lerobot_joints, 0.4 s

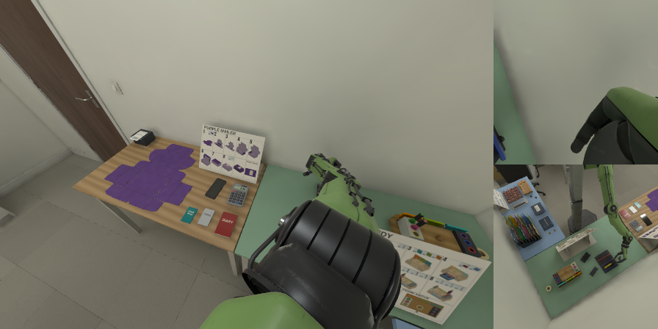R joints -3 58 34 -55 40, 117 -817 180, -75 -28 -60, 36 -93 -1, 13, tips 15 27 125, 15 67 126, 6 43 74, -10 40 66. Torso joints 872. Base. Head -49 46. Camera 103 -61 848, 46 -52 -72, -75 -66 0
{"j1.pos": -3.0, "j2.pos": 57.5, "j3.pos": 34.2, "j4.pos": -55.3, "j5.pos": 39.8, "grip.pos": 13, "thumb_x.pos": 15.1, "thumb_y.pos": 27.3, "thumb_z.pos": 124.9, "index_x.pos": 14.9, "index_y.pos": 66.7, "index_z.pos": 125.8, "middle_x.pos": 6.3, "middle_y.pos": 43.0, "middle_z.pos": 74.0, "ring_x.pos": -9.9, "ring_y.pos": 39.9, "ring_z.pos": 65.7, "t1.pos": 871.6, "forward.pos": 0.0, "left.pos": 0.0, "turn_left.pos": 0.0, "pan.pos": -48.8, "tilt.pos": 45.8}

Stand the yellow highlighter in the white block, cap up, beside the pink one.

{"j1.pos": -2.7, "j2.pos": 57.6, "j3.pos": 34.1, "j4.pos": -55.3, "j5.pos": 39.6, "grip.pos": 13, "thumb_x.pos": 15.1, "thumb_y.pos": 27.4, "thumb_z.pos": 124.9, "index_x.pos": 14.7, "index_y.pos": 66.8, "index_z.pos": 125.7, "middle_x.pos": 6.2, "middle_y.pos": 43.1, "middle_z.pos": 74.2, "ring_x.pos": -9.9, "ring_y.pos": 40.1, "ring_z.pos": 65.4, "t1.pos": 823.2, "forward.pos": 0.0, "left.pos": 0.0, "turn_left.pos": 0.0, "pan.pos": -48.7, "tilt.pos": 45.9}
